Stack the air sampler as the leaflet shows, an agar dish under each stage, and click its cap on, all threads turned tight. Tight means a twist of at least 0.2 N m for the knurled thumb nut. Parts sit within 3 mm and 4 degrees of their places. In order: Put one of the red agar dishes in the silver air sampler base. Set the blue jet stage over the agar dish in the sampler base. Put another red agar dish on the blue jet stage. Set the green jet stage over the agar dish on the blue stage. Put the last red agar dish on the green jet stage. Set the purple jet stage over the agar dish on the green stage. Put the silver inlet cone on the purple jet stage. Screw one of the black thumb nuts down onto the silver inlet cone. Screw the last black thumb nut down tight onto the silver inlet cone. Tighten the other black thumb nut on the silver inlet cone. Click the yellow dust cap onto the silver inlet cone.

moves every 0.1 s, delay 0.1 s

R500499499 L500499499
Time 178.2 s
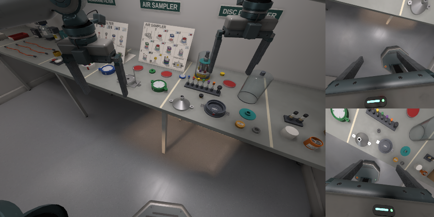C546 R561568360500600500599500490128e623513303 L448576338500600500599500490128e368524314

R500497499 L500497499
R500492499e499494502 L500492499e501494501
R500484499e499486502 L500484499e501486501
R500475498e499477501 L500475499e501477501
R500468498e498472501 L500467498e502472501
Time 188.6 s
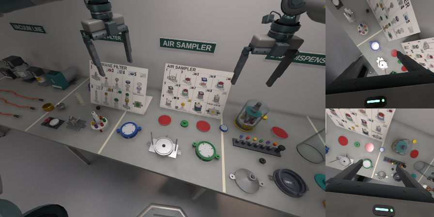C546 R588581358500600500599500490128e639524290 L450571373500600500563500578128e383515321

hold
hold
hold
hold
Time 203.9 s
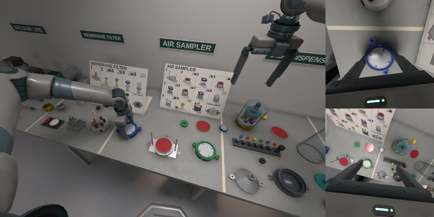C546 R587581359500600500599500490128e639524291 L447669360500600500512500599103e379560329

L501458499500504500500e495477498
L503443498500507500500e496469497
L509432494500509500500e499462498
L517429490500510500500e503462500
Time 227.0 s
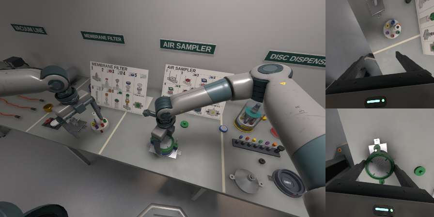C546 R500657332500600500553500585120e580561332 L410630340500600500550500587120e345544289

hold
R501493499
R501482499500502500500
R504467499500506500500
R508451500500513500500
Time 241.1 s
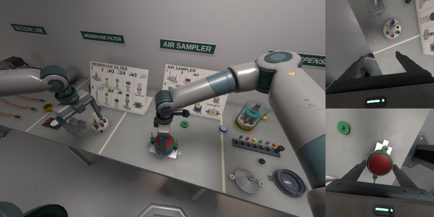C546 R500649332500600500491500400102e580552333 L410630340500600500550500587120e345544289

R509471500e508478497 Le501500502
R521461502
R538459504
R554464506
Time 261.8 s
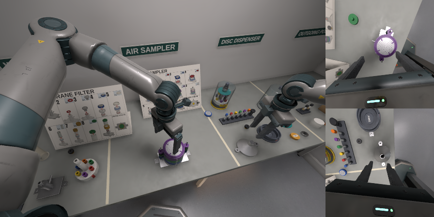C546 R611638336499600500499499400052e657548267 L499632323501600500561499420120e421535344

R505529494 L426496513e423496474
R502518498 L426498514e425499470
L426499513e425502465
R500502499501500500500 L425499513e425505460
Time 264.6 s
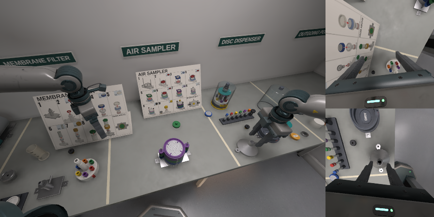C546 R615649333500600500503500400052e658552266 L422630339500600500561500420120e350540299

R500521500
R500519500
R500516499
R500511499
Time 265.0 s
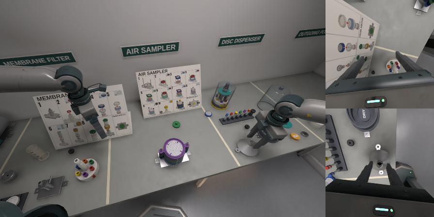C546 R615656333500600500503500400052e658554268 L422630339500600500561500420120e350540299

hold
hold
hold
hold
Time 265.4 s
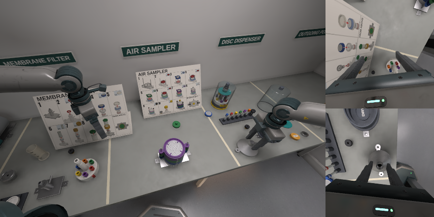C546 R615658333500600500503500400052e658556268 L422630339500600500561500420120e350540299

R500499499500500500461
hold
hold
hold
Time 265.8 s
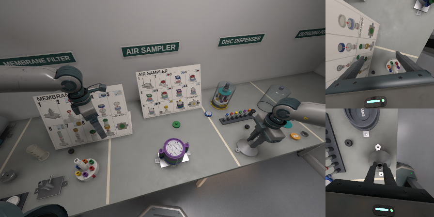C546 R615659333500600500503500400025e658556268 L422630339500600500561500420120e350540299

R500497499
R499488499e501494501
R497477499e500490499
R488464498e499485501
R476455496e499483502
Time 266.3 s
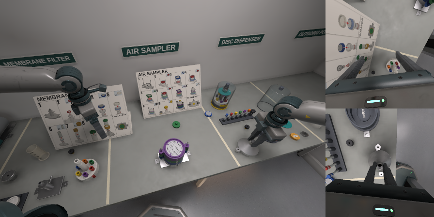C546 R615656333500600500503500400025e658555268 L422630339500600500561500420120e350540299

R460453494e494482512
R446456493500501500500e491482520
R437462491e484483532
R432467491e481483537
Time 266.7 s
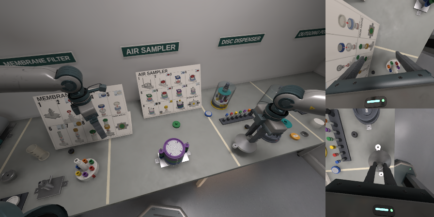C546 R603642332500600500502500400025e657549270 L422630339500600500561500420120e350540299

R429471490e477483542
R428473489e473483545
R428473489500501501500e467481548
R428473489e464482549
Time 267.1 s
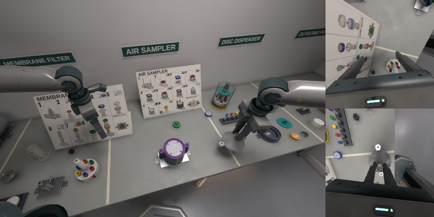C546 R582633329500600500502500400025e651544281 L422630339500600500561500420120e350540299

R428473489e459480550
R428473489500501500500
R428473489
R428474489
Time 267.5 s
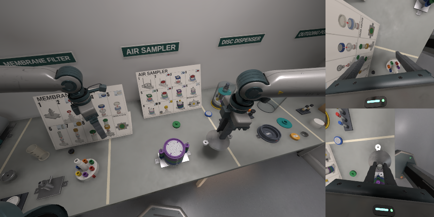C546 R560625326500600500500500400025e639538296 L422630339500600500561500420120e351540299

R428474489500501501500e441480546
R428475489500501501500e438479543
R429478489e437480539
R432485489e436485536
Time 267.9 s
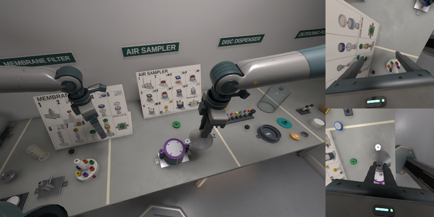C546 R538617324500600500499500400025e622531311 L422630339500600500561500420120e351540299

R441497491500501501500e443493530
R453508492
R470516495
R484518496
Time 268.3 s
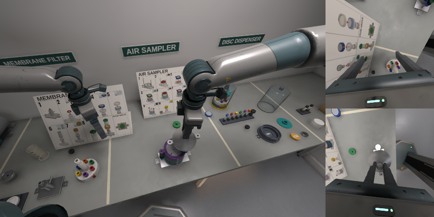C546 R521616321500600500498500400025e604527321 L422630339500600500561500420120e351540299

R494514497
hold
hold
hold
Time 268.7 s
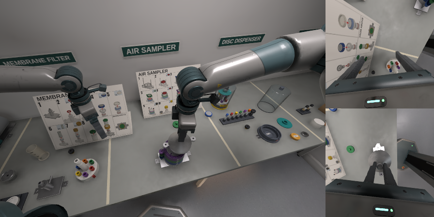C546 R517621321500600500498500400025e599530324 L422630339500600500561500420120e351540299

hold
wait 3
R502499499
R503499499
hold
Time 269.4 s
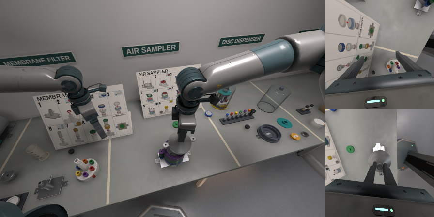C546 R517621321500600500498500400025e599530324 L422630339500600500561500420120e351540299

hold
hold
hold
R493501498
R486504497
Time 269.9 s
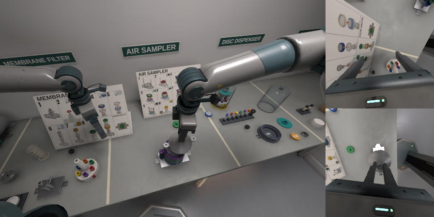C546 R517621321500600500498500400025e599531324 L422630339500600500561500420120e351540299

R484507497
R487509497
R493511498
R497512498
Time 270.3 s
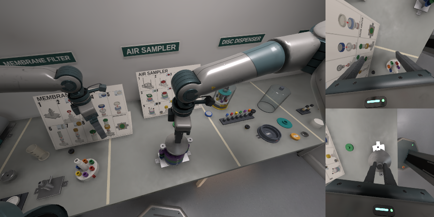C546 R513623320500600500498500400025e595532326 L422630339500600500561500420120e351540299

R500516498
R501519499
R501519499
R501515499
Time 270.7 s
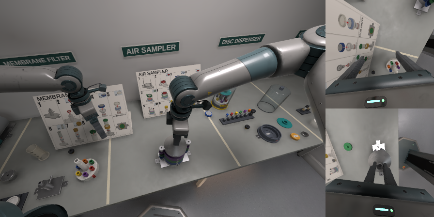C546 R512628320500600500498500400025e594536327 L422630339500600500561500420120e351540299

R501510498
hold
hold
hold
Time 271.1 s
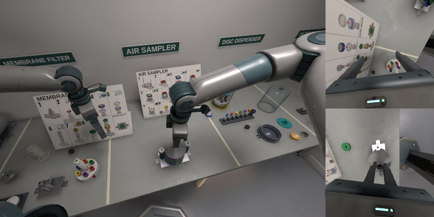C546 R512632320500600500498500400026e593539328 L422630339500600500561500420120e351540299

R501501499500500500517
hold
hold
hold
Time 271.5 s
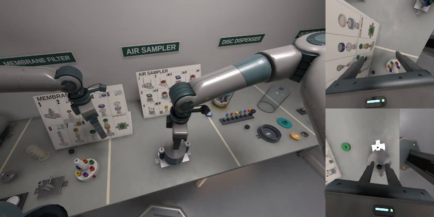C546 R512632320500600500498500400042e593539328 L422630339500600500561500420120e351540299

R501497499 L499499498500499500460
R501489499 L491502496500494500460
R503479499e503483496 L481506493500487500460
R513469503 L465512489500478500471
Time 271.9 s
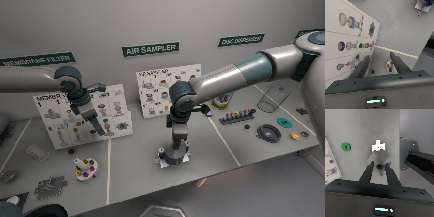C546 R512631320500600500498500400042e593538328 L421630338500600500563500422080e350540298

R526464507 L452517485500469500500
R543468514 L442521482500462500500
R556476519 L436523481501458500500
R565486522 L433526480500456501500
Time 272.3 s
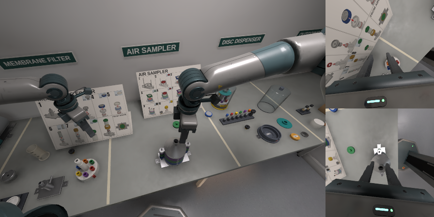C546 R518622322500600500498500400042e601532324 L409635335501600500581499441050e343546286

R569494523e560502464 L432528480500456501500
R571498524 L435532481500456501500
R571499524 L441536482500458501500
R571500524 L453539485500462501500
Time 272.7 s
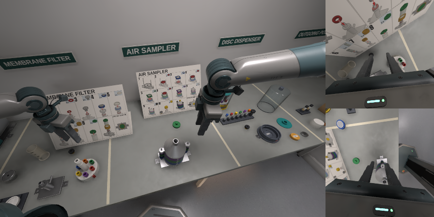C546 R541619331499600500498500400042e620532313 L386645329501600500599499490050e335555266

R571501524 L466539489500468501500
R571501525e540508462 L480534493500478501500
R572501525e535508464 L491527496500486500500
R572500525e530506466 L497517498
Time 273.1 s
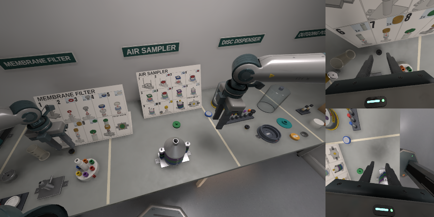C546 R562619339499600499498499400042e635535301 L376657326500600500597500522050e334558259

R571500524
R571500523 L500503499
R571501523
R569501523
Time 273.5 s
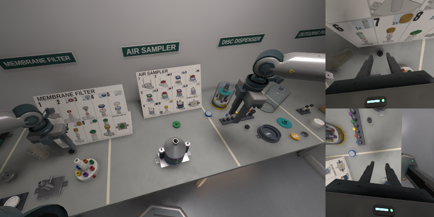C546 R583619347499600499498499400042e644537290 L375660326501600500596499526050e334558259

R565501522e512505483
R558500520
R550500516
R539500512
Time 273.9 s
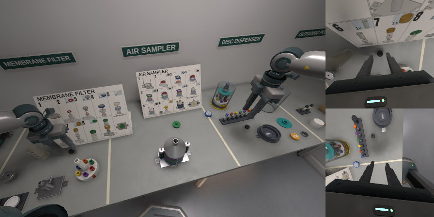C546 R603620354499600499498499400042e649539283 L375660326501600500597499526050e334558259

R529500509
R518499505
hold
hold
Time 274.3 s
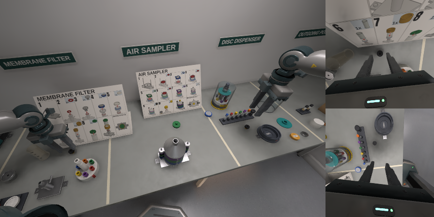C546 R611620357499600499498499400042e650540281 L375660326501600500597499526050e334558259

hold
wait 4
R499500499
hold
hold
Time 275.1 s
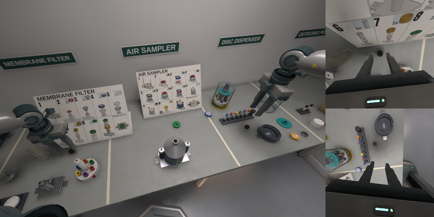C546 R612620357500600500498500400042e650540281 L375660326501600500597499526050e334558259

R500499499
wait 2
L501507501
L501515502
L501520502
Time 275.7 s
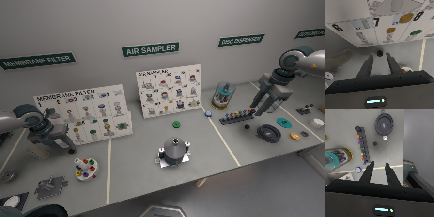C546 R612620357500600500498500400042e650540282 L375661326501600500597499526050e334558260

L501520501
L501514500
hold
hold
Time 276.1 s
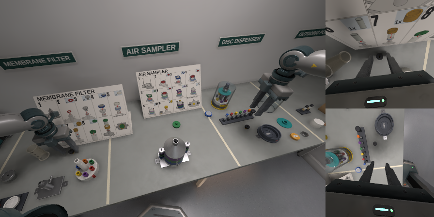C546 R612620357500600500498500400042e650540281 L375667327501600500597500526050e335558264

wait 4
L501499499
hold
hold
L501499499501500501462
hold
hold
